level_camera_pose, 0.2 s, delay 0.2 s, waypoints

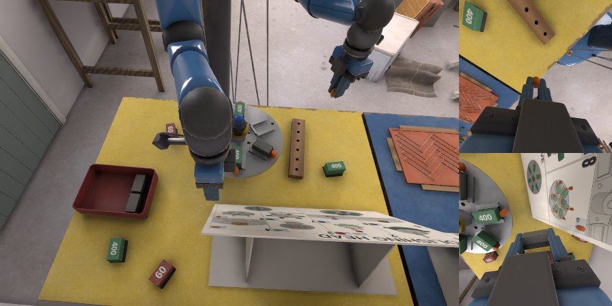R -29 499 249, 1 100 0, -2 0 -100, 49. L 317 517 559, -1 100 0, -44 0 90, 14. Base. Camera 645, 1 84 55, 100 -1 0
R493625312501600500498500400049 L579629390499600500456500590014 B500500500

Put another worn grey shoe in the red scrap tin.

R457631310500600500494500400040 L579629390499600500456500590000
